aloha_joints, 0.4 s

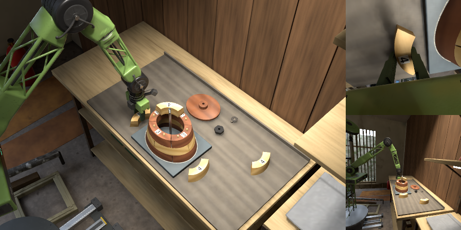R joints -8 46 115 0 19 -6, 775 97 29, 0 0 -100, 23 -97 0, 34. Torso joints 706. Base. Camera 430 -975 1372, 28 58 -77, 89 -45 -2
[-0.135, 0.804, 2.010, 0.008, 0.326, -0.103, 0.33, 0.706, 0.000, 0.000, 0.000]

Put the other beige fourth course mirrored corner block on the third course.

[-0.124, 0.734, 2.038, 0.008, 0.367, -0.246, 0.19, 0.706, 0.000, 0.000, 0.000]
